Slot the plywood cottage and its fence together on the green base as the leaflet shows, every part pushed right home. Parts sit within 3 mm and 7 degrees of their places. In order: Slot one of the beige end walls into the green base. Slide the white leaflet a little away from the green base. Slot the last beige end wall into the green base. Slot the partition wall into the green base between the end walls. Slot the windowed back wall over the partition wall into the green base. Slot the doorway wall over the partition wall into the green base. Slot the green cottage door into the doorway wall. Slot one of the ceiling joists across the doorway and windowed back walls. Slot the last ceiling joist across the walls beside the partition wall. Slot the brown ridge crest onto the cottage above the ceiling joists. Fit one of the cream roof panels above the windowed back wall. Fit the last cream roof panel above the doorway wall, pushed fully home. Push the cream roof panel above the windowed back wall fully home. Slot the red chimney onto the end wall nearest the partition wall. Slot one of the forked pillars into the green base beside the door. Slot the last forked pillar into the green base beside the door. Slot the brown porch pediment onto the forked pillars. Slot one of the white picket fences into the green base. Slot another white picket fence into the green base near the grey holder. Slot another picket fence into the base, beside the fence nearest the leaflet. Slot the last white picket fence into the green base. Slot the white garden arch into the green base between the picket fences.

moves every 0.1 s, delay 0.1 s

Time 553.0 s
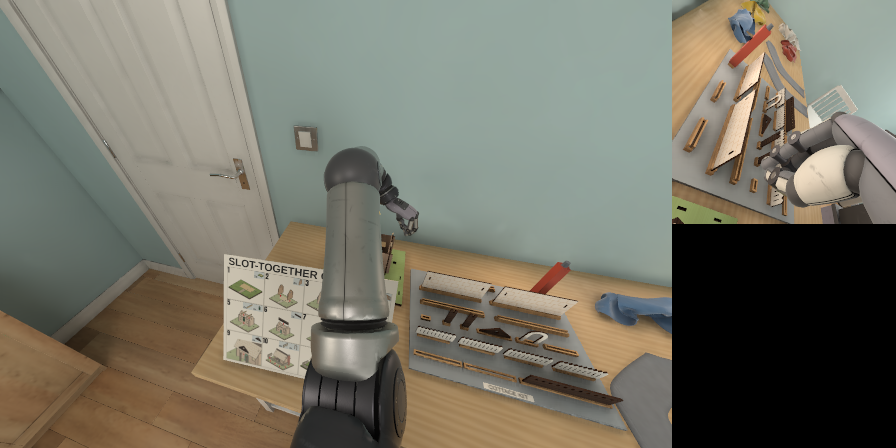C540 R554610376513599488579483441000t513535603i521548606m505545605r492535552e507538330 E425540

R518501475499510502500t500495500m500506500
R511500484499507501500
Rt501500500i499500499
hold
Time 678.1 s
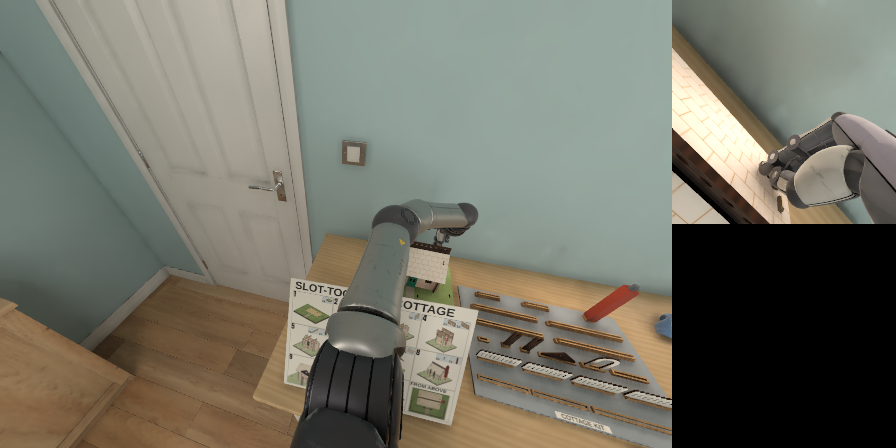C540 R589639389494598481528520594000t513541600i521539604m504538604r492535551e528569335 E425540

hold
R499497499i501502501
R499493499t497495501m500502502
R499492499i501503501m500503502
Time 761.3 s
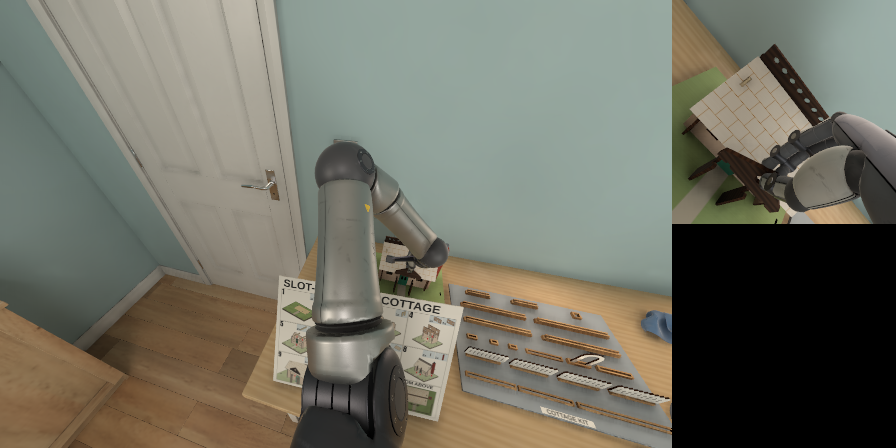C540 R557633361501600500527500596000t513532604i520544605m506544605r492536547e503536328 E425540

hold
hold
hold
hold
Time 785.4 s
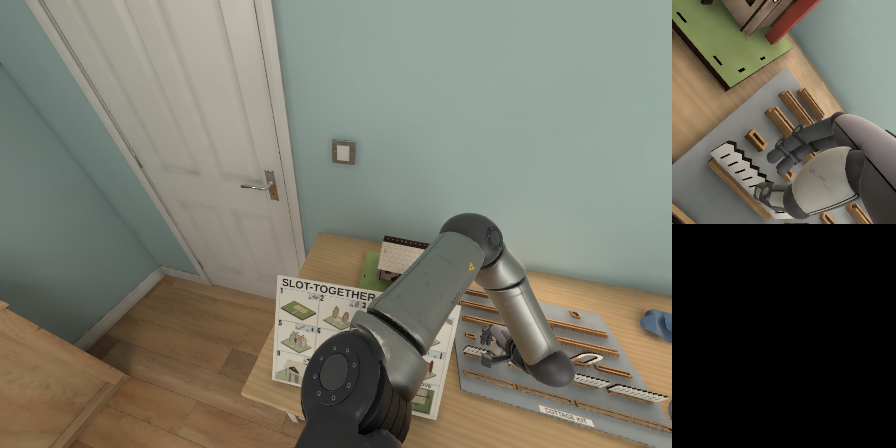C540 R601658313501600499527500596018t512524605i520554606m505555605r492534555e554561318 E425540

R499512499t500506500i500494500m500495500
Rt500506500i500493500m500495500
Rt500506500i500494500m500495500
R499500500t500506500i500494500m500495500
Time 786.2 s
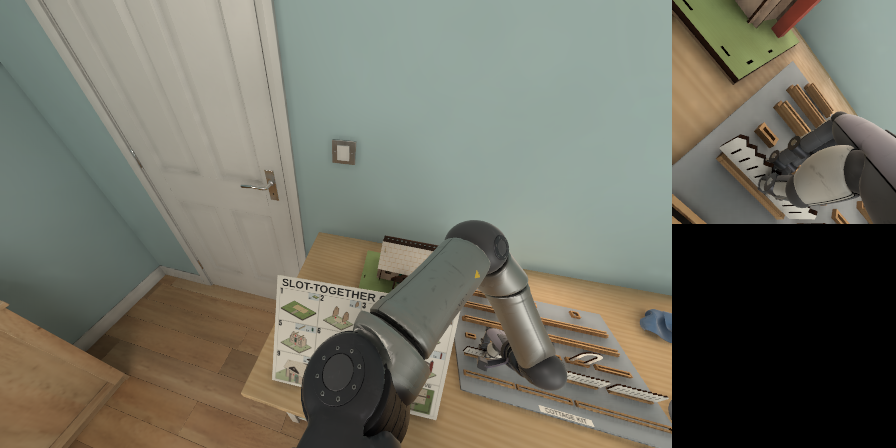C540 R601662313500600500527500596001t512531605i520543606m505545605r492534555e556563316 E425540

Rt502519493
Ri499493497m499496498
Rt502517494r500500498
R499495499r500500498
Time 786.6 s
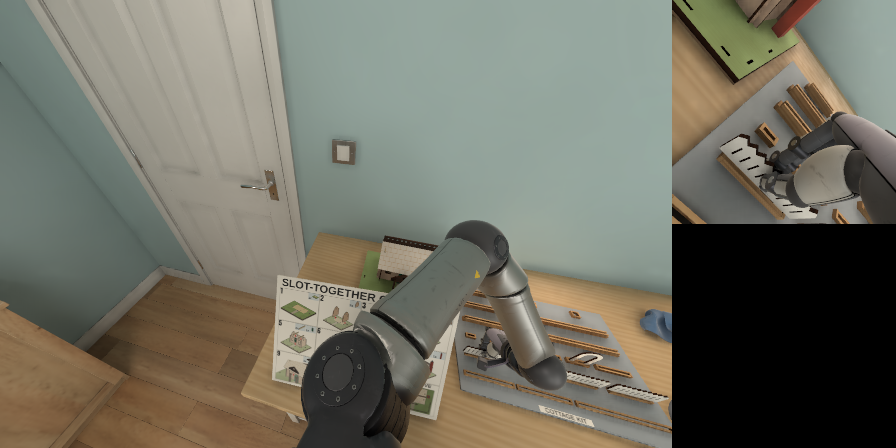C540 R601662313500600500527500596000t512532605i520543606m505545605r492534552e556563316 E425540

R499489499e498494501
R499481499r500500498e494490504
R498473499
R498466500
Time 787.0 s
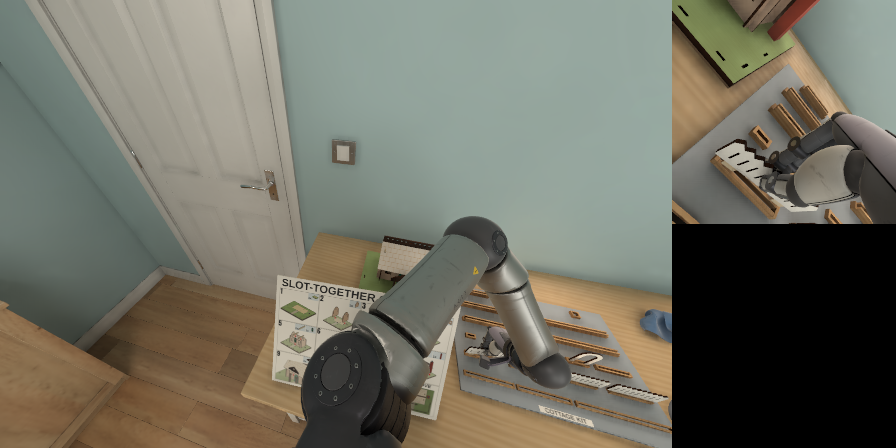C540 R601658313501600500527500596000t512532605i520542605m505545605r492534550e555561316 E425540

R498459500i498496498m500494497r500501498
R497452501
R495446502
R491441505501499500500e469489519
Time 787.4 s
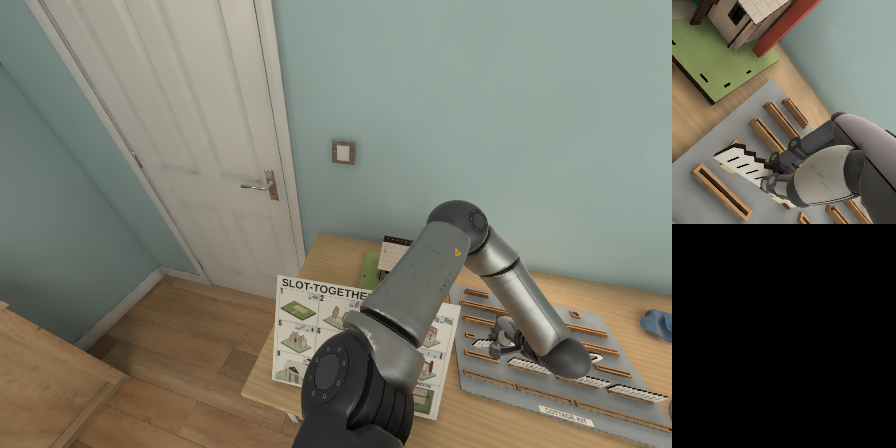C540 R601644313501600499527500596000t511532605i520542605m505546605r492535548e549557321 E425540

R486437508501496500500t504517493r500501499e465491520
R480438512500491500500e465495519
R474443516500485501500e466497517
R471452519500480501500e472494511
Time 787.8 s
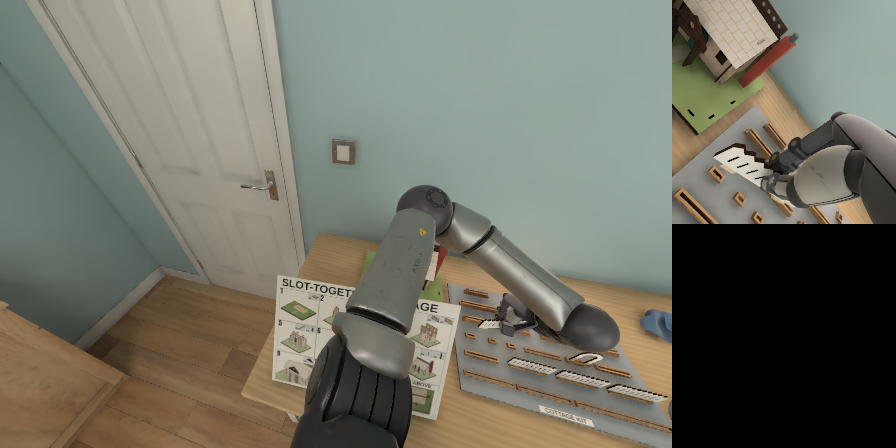C540 R596623317501600500520500598000t511532605i519542605m505546605r492536547e537554328 E425540

R469461520500477501500
R469468521501476500500
R469474522501475500500
R469479522501475500500e479476497
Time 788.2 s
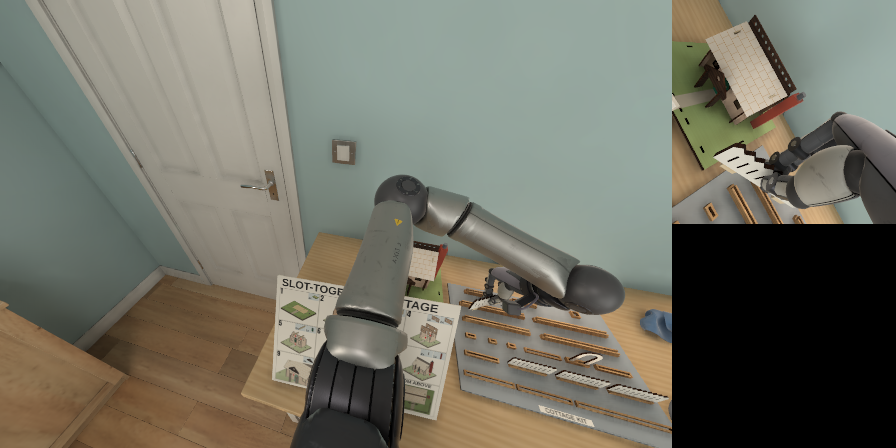C540 R587610324501600500495500600000t511532605i519542605m505546605r492536547e527551332 E425540

R469484522500475500500e480472493
R469487522500476500500t505517494e481475493
R469489521500476500500e481480494
R469492521500476500500
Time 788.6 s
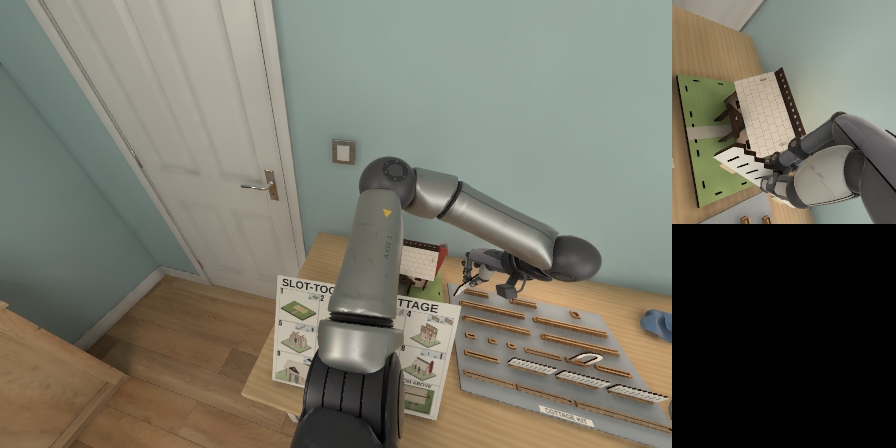C540 R576605331501600500466501594000t511532605i519542605m505546605r492536547e520542330 E425540

R469494522500476500500
R469497523500476500500
R468499523500476501500
R467501523500476501500
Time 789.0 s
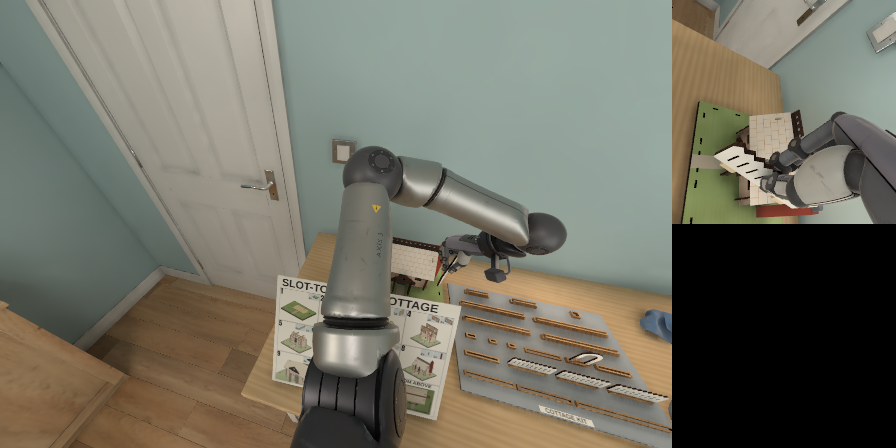C540 R566603339501600500441501581000t512532605i519542605m505546605r492536547e513538329 E425540

R467503524501476500500
R466506525501476500500
R465509526500476500500
R463512527500476500500
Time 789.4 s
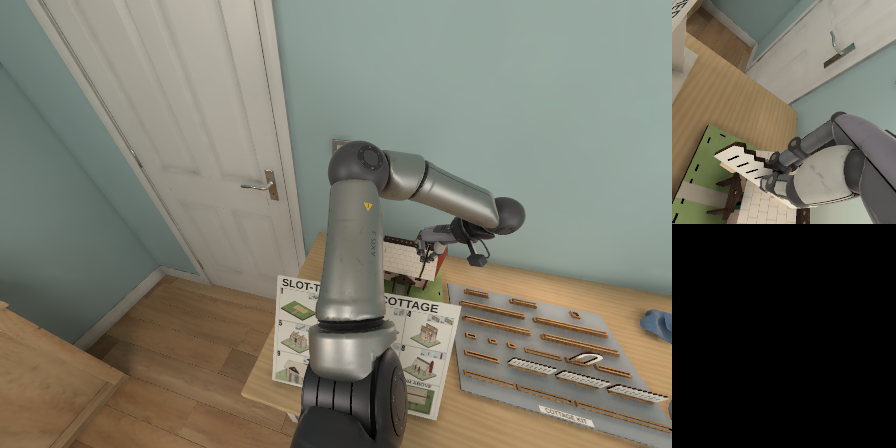C540 R555605348501600500420501560000t512532605i519542605m505546605r492536547e507535328 E425540

R462517529500476500500
R459523530500478500500
R457531532500482500500e491510506
R458539532501488500500e493514508
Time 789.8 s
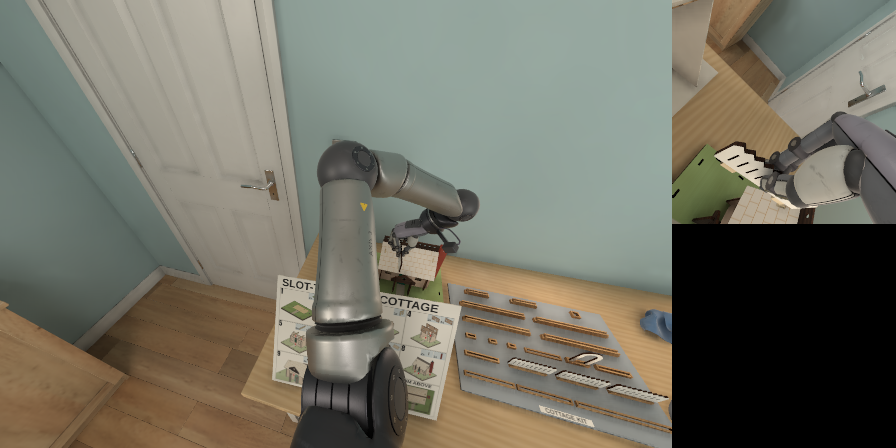C540 R542611358501600500407501536000t512532605i520542606m505546605r492536547e503535328 E425540

R461546530
R467551525
R473553520
R480553515t505518493
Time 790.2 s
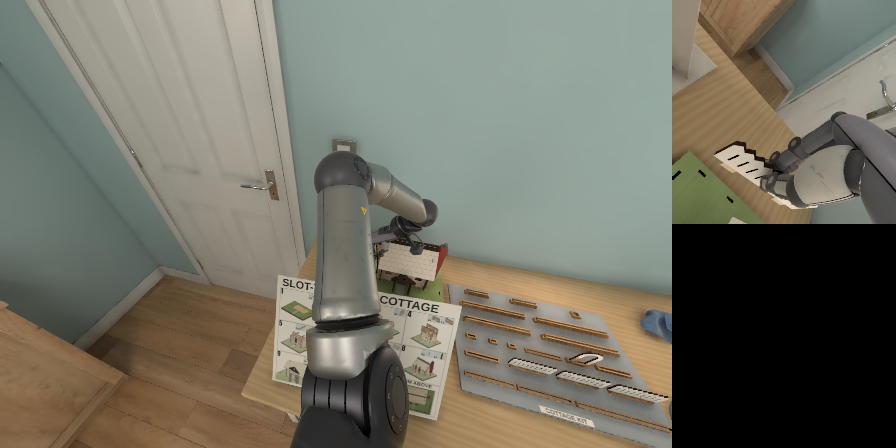C540 R529628368501600500404501528000t512532605i520542606m505546605r492536547e502540330 E425540

R485550510500500500500
R490545507e513525510
R494539504e512525509
R496531502
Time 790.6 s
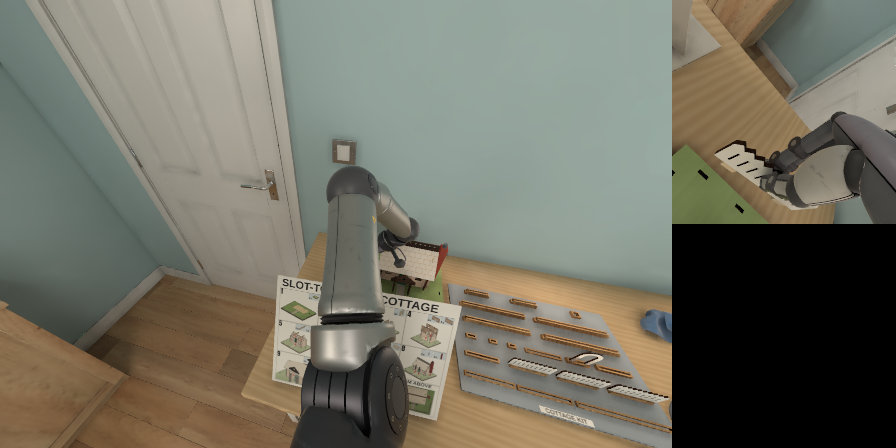C540 R524645372501600500404501528000t512532605i520543606m505546605r492536547e506548334 E425540

R497524500
R499519499
R499516499
R499511500
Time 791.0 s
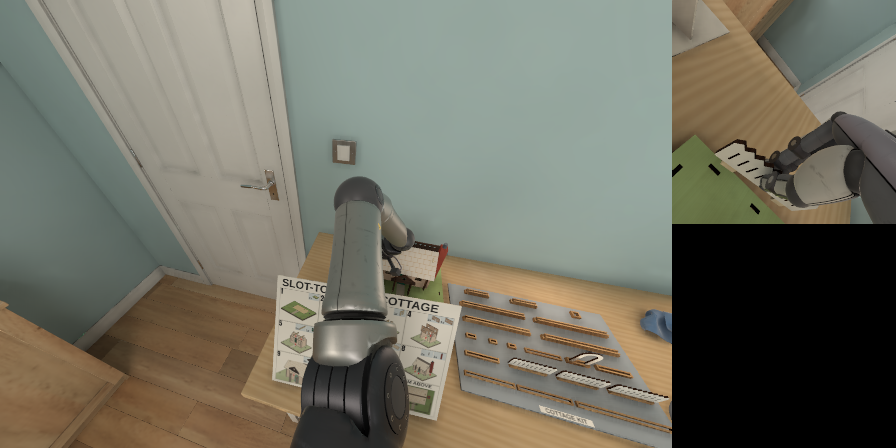C540 R524654373501600500404501528000t512532605i520543606m505546605r492536547e510554336 E425540

R499506500
hold
hold
hold
R500501498501503501500
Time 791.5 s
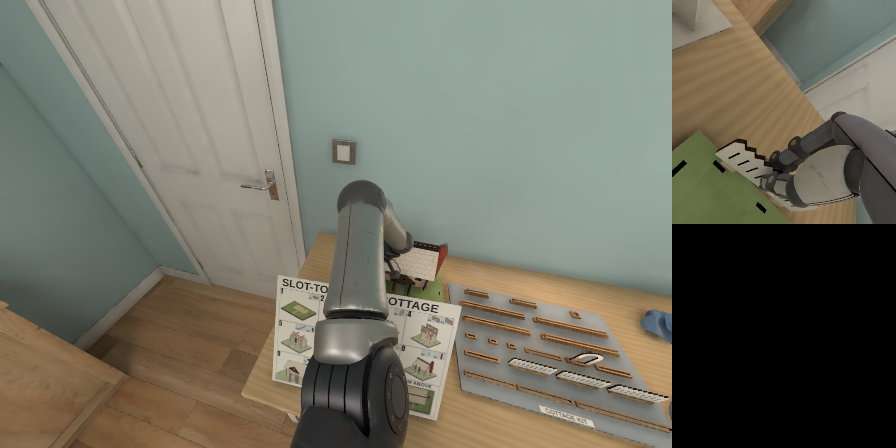C540 R524656373501600500404501528000t512533605i520543606m505546605r492536547e511556337 E425540

R500503498501506501500
R500505498501508501500
R500505498500509500500
R500505498500508500500
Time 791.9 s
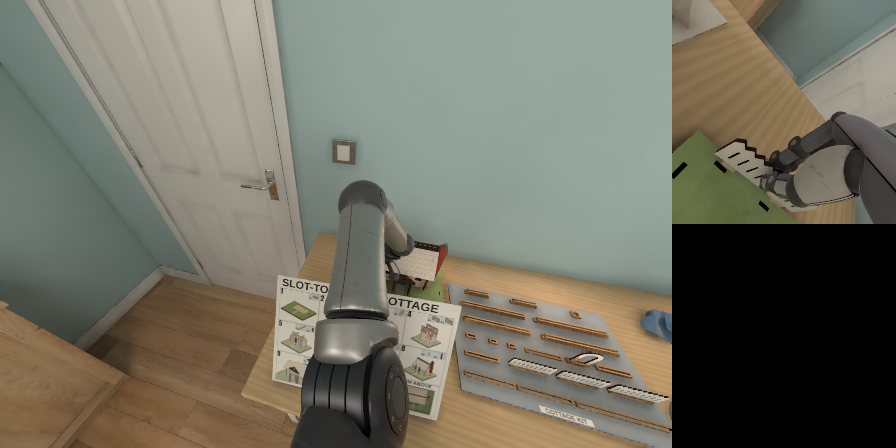C540 R524657373500600501406500533000t512533605i520543606m505546605r492536547e512556337 E425540

R499504499500507500500
hold
hold
hold
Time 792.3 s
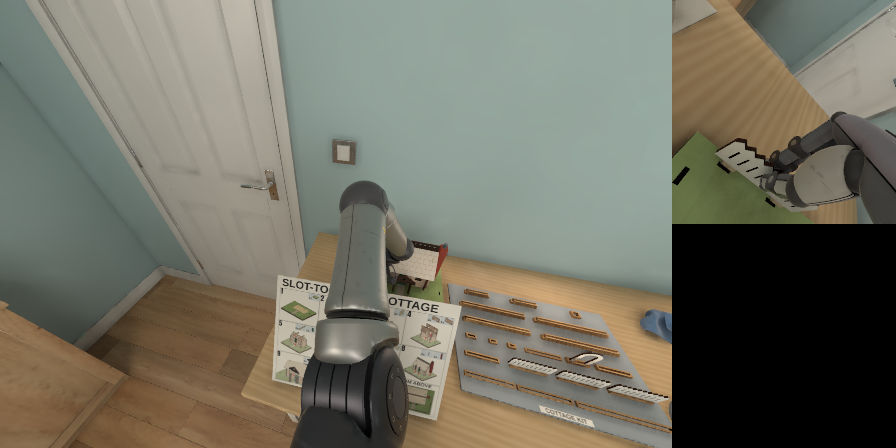C540 R524659372500600501409499541000t512533605i520543606m505546605r492536547e512556337 E425540

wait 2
R500501500501500501500
R500502500
R500503500
R499503500
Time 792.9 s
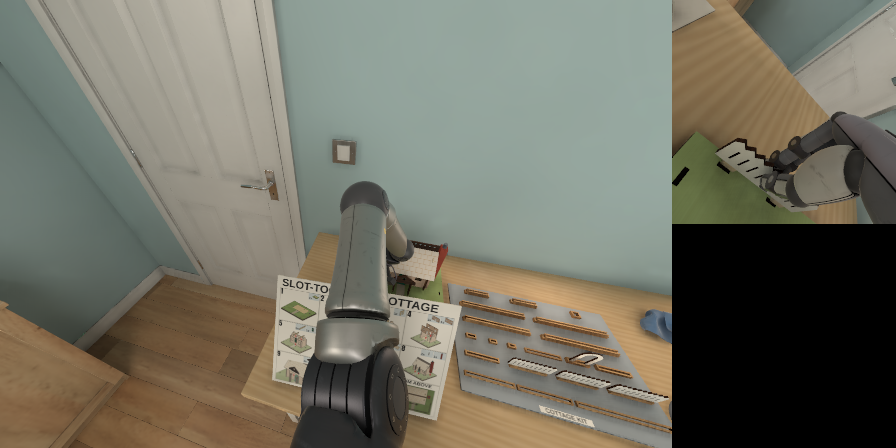C540 R524660373499600501409498542000t512533605i520543606m505546605r492536547e513557337 E425540

R499503499
R499503499
R499503499
hold
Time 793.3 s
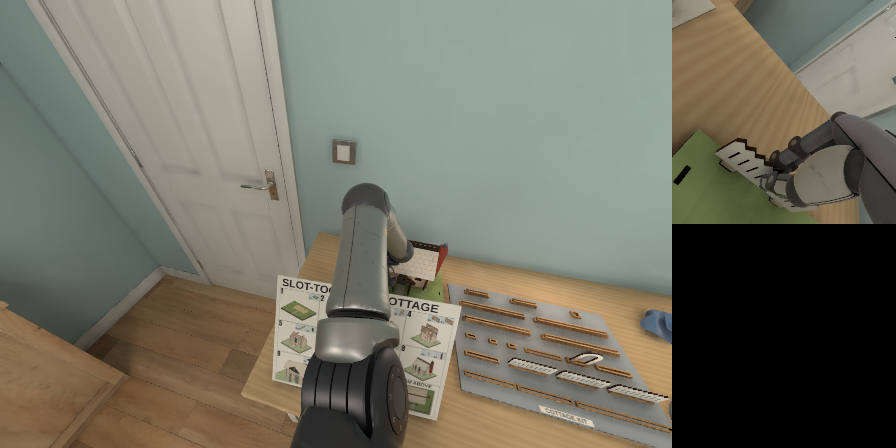C540 R524661373499600502409498542000t512533605i520543606m505546605r492536547e513558337 E425540

R499503499
R500504500
R500505500
R500505499
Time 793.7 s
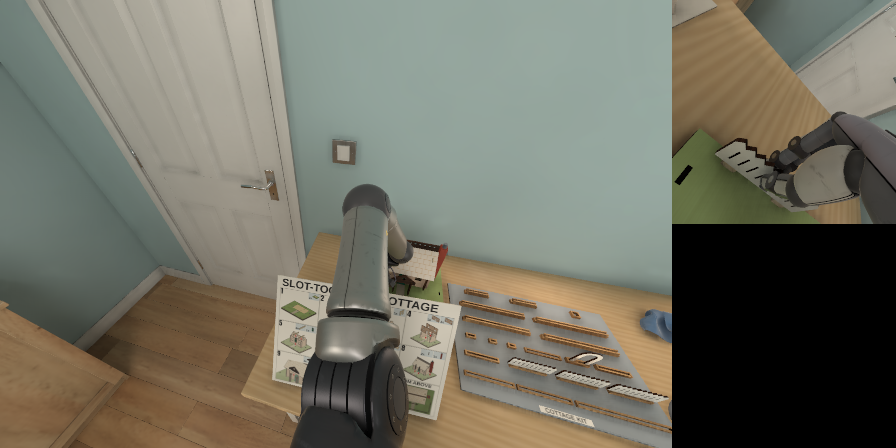C540 R524662373499600502409498542000t512533605i520543606m505546605r492536547e514559337 E425540

R499505499
R499499500
hold
hold
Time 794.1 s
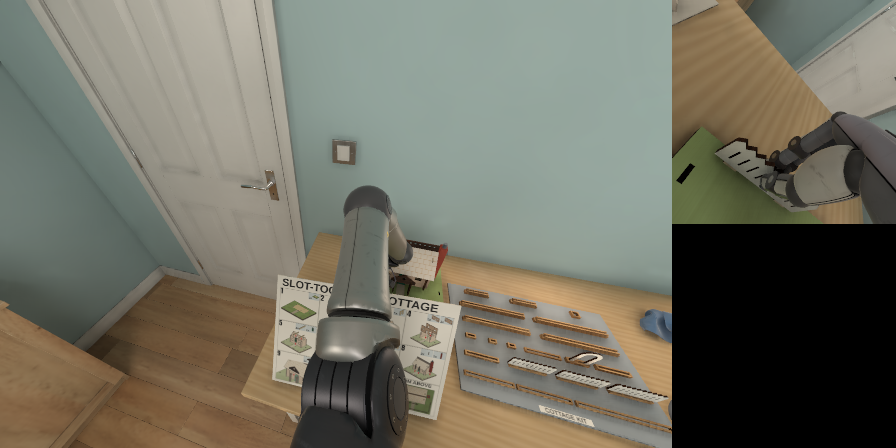C540 R524662373499600502409498542000t512533605i520543606m505545605r492536547e514559337 E425540

hold
hold
hold
R500499499
R500500499
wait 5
R500501499
hold
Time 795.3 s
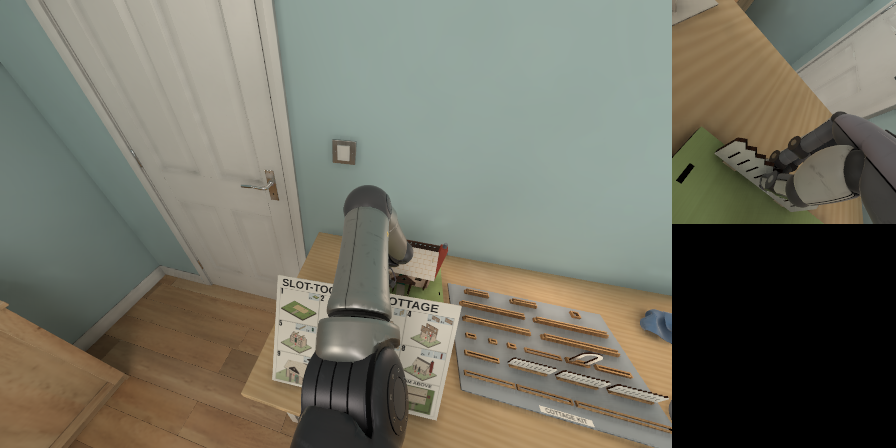C540 R524662373499600502409498542000t513533605i520543606m505546605r492536547e514559337 E425540

hold
Rt504521491i499494497m499492495
R500502500t505529485i497489495m499488493
R500503500t506531483i497488494m499487492
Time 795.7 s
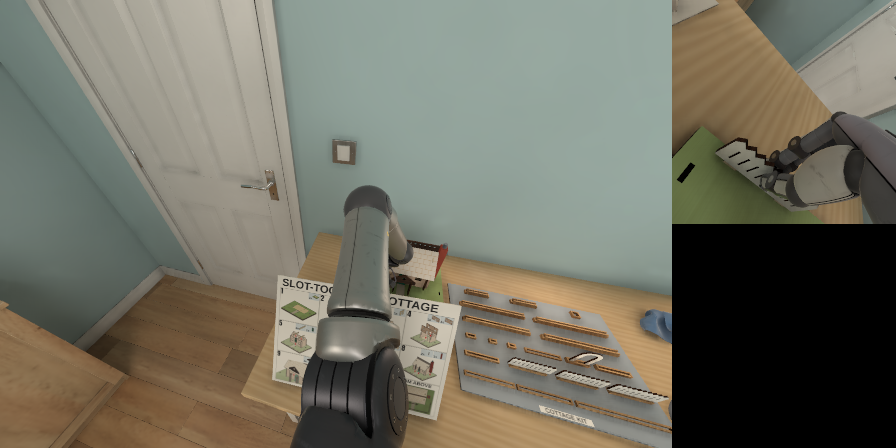C540 R524663373499600502409498542000t512533605i520543606m505545605r492536547e514559337 E425540

R499504500m499487493
R499505500
R499505500m500487493
R500505500
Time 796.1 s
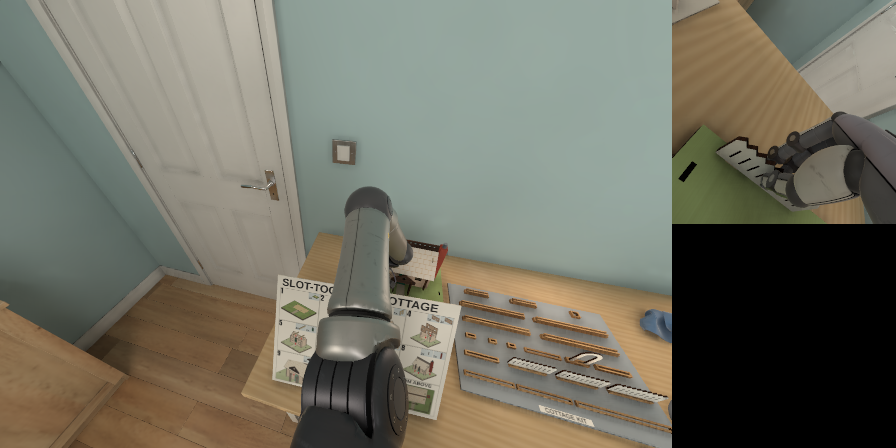C540 R524663373499600502409498542000t513534604i523543605m504546604r492536547e515560337 E425540

R500506500
R500507500
R499500500
hold
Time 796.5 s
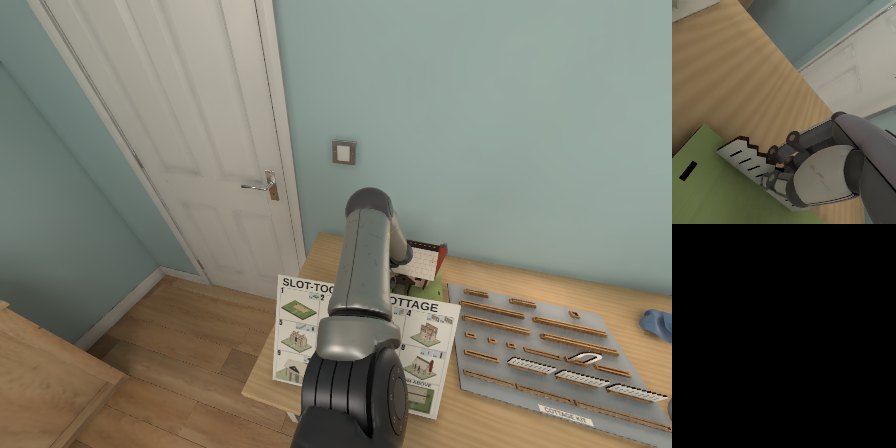C540 R524664374499600502409498541000t513534604i523543605m503546604r492536547e515560338 E425540

hold
hold
hold
Ri494487494
hold
